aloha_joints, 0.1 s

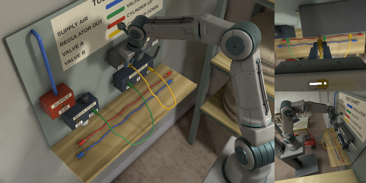R joints 32 26 36 89 -21 53 17, 643 -61 290, 30 -4 -95, -14 -99 0, 14. Torso joints 509. Base. Camera 52 673 1179, 39 -53 -75, -81 -59 -1
[0.552, 0.449, 0.625, 1.560, -0.371, 0.924, 0.304, 0.12, 0.509, 0.000, 0.000, 0.000]

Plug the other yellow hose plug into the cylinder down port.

[0.542, 0.470, 0.619, 1.534, -0.380, 0.912, 0.307, 0.00, 0.509, 0.000, 0.000, 0.000]
